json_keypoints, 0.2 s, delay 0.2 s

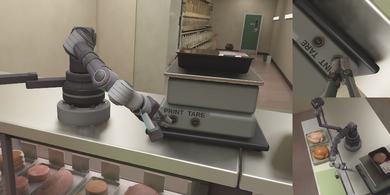R 290 138 1308, -34 77 -54, -11 -60 -79, 0. Camera 842 -193 1556, -86 43 -28, 43 90 5
{"arm": {"points": [329.8, 45.6, 1372.7, 290.6, 144.3, 1315.8, 288.5, 132.3, 1300.0]}}

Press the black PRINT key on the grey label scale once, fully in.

{"arm": {"points": [327.9, 49.6, 1367.7, 288.1, 148.6, 1311.9, 286.0, 136.7, 1295.9]}}
